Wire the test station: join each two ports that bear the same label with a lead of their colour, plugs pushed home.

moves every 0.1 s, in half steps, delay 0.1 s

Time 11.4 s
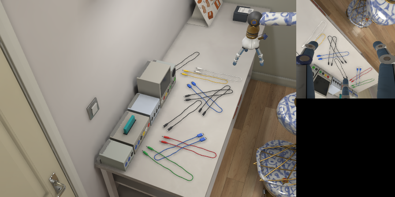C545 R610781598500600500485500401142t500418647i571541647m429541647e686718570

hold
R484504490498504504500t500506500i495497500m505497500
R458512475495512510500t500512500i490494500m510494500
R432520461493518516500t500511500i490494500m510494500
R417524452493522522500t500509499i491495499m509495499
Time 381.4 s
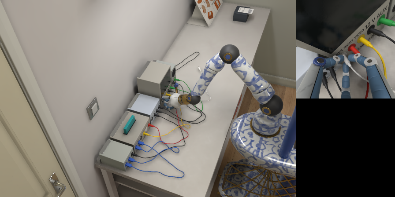C545 R494852594437559550568573499013t500487644i513508645m487509645e576746567

R531468490471502506500
R529466491471502506500t500497501i501501500m498500500
R528466489471504506500t500496502i502501501m497500502
R526468491474504506500t500495502m497500502
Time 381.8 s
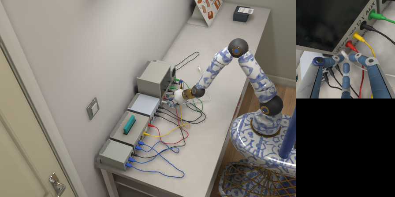C545 R500846591435566539564574482016t500486644i515510645m486510645e587739569

R515480495484502503500t500496502i502500501
R504494499m499500500
hold
hold
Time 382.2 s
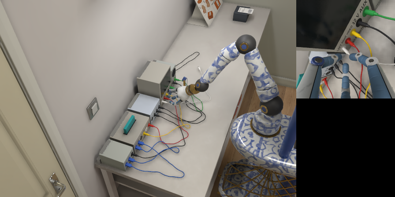C545 R503842590434568532562573471023t500481646i517510646m483510646e595735569

R518484503499502498500
R538472510500506497500t500504499i495497498m505497498
R547474528502516493500t500501500i499500500m501500500
R546486550502528487500t500504498i494497497m505497498
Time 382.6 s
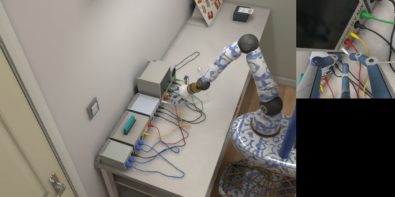C545 R507839591435569533562573470021t500481646i516509646m484509646e598732566

R542494564501532483500t500499500i502501501m498501501
R541496570501532483500t500499501
R545498575500532484500
R546498579499532483500
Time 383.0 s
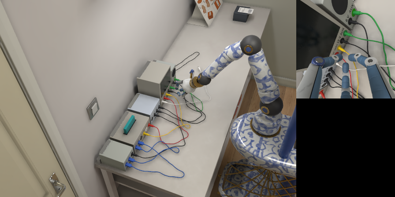C545 R517837604451574546561566457019t500482646i515509646m485509646e597728556

R546498585496532483500
R548498588494532484500
R551500588491532487500
R551500588490530488500
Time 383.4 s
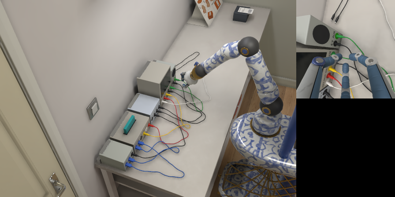C545 R528837622472580552557558441021t500482647i516509646m484509646e594729557

R551502588487528490500
R552504589486526493500
R552506589485524497500
R551508591483524499500
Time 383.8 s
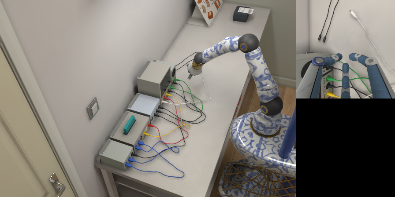C545 R540838641489587548546547425021t500482647i516509646m484509646e598734570

R551514591483524501500
R550522586483522504500
R546530579484522509500
R541534573485520510500e535558565
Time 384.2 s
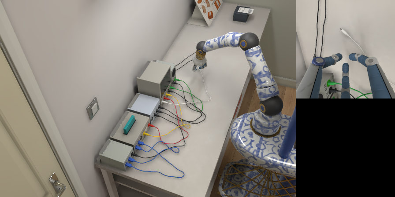C545 R551841659495593537531536412021t500482647i516509646m484509646e603743584

R527536553488512508500e531554555
R516536534494508505500e517542535
R506522516
hold
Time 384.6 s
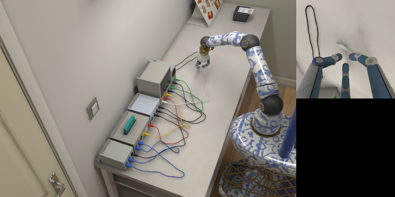C545 R558849671494596528519529406021t500482647i516509646m484509646e609755596

hold
hold
R499520517500498500500
R498540531497498500500
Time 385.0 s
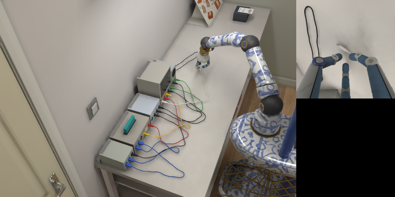C545 R558850672494595529519530406021t500482647i516509646m484509646e609755596

R498546531
R498536520499498498500
R501526507
R498518501
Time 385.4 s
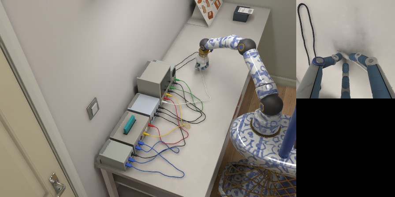C545 R558858677494596527521528406021t500482647i516509646m484509646e607765602

R498508501
hold
R500504503t500499500
R498504504
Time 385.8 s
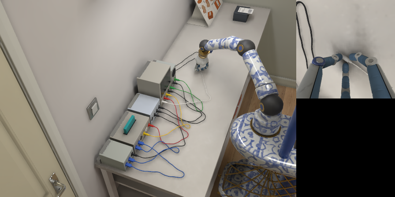C545 R558860678494596527521528406021t500482646i516509646m484509646e607766602

R500504506
R500504506t500498501
hold
Rt500498501
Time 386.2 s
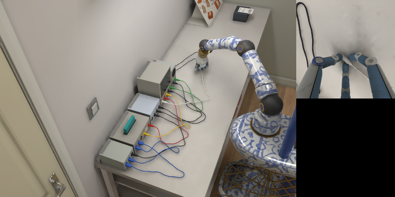C545 R558860679494596528521528406020t500483646i516509646m484509646e606767603

hold
Rt500497501
R500502500500500500500i498499500m501499500
R498504501504500502500t500498501i496498500m503498500
R498504501508500503500
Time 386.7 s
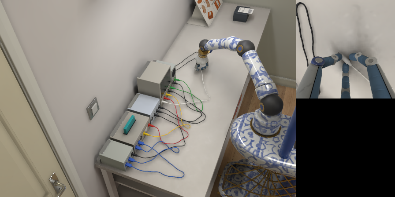C545 R558860679494596528521528406021t500481646i516509646m484509646e606767603

R498504501513500502500i496498500m504498500
R498506504515500503500i496498501
R500504503513500502500t500501499i500501500m500501500
R500504500508500503500t500505498i497499498m503499498
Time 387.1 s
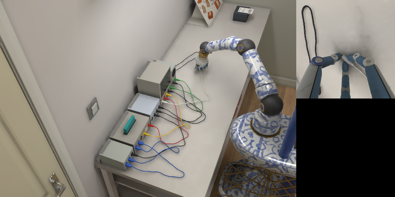C545 R557861680492593536520537409015t500480647i511506646m488507646e606764601

R500502500t500508497i493497496m508497496
R500496500503500500500t500508497i491495495m510495495
hold
hold
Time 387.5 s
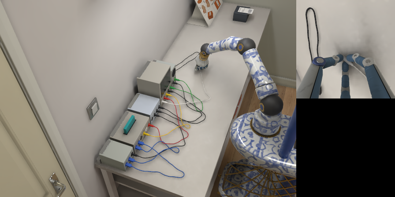C545 R557861680491591540520541411009t500486644i511504645m488505645e606762600

Rm508497496
hold
Rt500502499i493498497m506498497
R500500497t500501500i498499499m502499499
R502502496t500499500i501500500m499500500
R500502497t500498500i501501500m499501500
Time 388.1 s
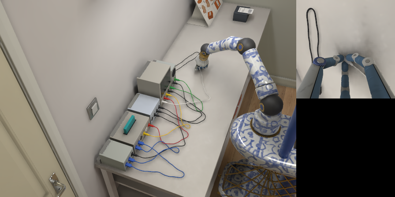C545 R557861680491591540520541411009t500487644i511503645m488504645e606762599

Rt500498500i502501500m499501500
R500496500t500497500i502502500m498502500
R502492499
R502492499t500498500i504503500m497502500
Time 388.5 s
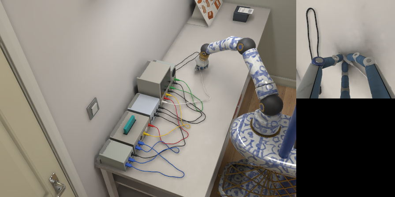C545 R557860679491591540520541411014t500484644i513505645m487506645e606761599

Rt500498502i504504501m497503501
Rt500497502i503504501m497503501
hold
R499498498t500500501i499501501m500501501
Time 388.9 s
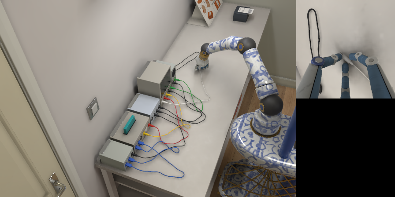C545 R557859679491591540520541411022t500481646i517509646m483509646e606761599

R500488497497500500500t500504499i495498498m505498498
R502476493496500498500t500501500i499500500m501500500
R506466482490500498500
R505464472483500496500
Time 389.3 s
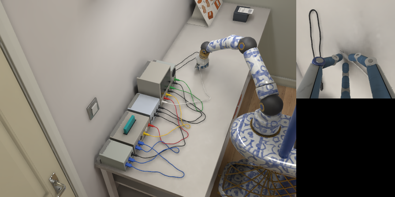C545 R558856678492592538520539410018t500483646i515508646m485508645e607759598

R508468469485500497500m499501501
R508476472490500498500
R504486483
hold
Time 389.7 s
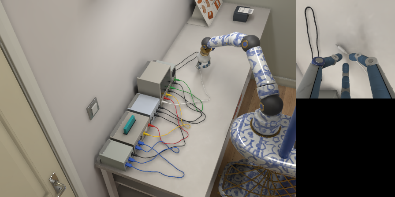C545 R559850672493595530521530407021t500482646i516509646m484510646e610755597

R499500498
hold
R500502503500502500500
R496520520497506500500
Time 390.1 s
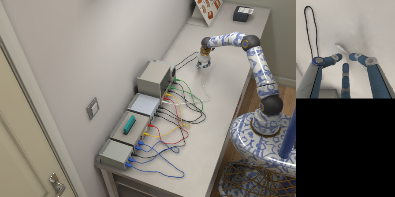C545 R559850671493595529521530407021t500482646i516509646m484510647e610755596

R490538535497510500500
R490544535497510500500
R494538521500508500500
R498526510
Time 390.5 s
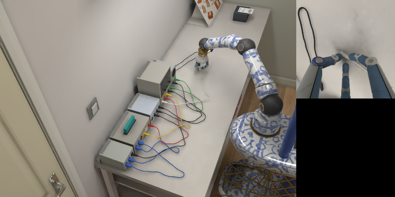C545 R558857677495596527515528405021t500482646i516509646m484510647e606764601

R498516504
R500508503500500500500
hold
R500504503t500499501
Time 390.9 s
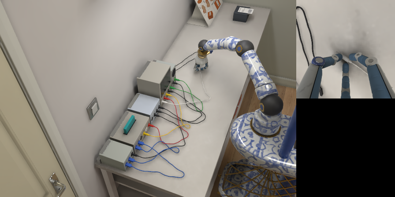C545 R557860678496596528513528405021t500482646i516509646m484510647e605767602

R500502506
R500502506
R500504506
Rt500497501
